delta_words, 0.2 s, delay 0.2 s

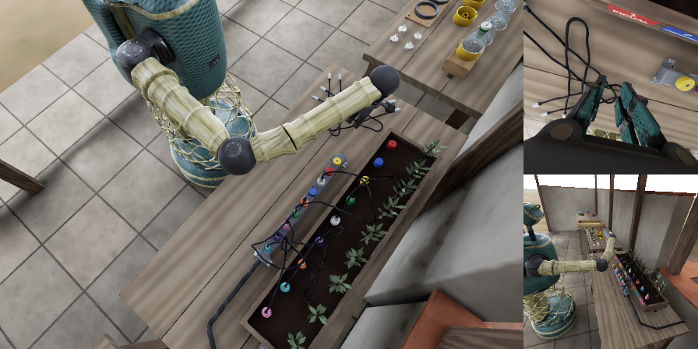R 289 983 653, -12 99 10, -64 0 -77, 26. Camera 1100, -5 91 41, 100 5 0

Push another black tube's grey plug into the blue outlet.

R right 86 down 31 away 51 tipaway 3 tipleft 4 close 1
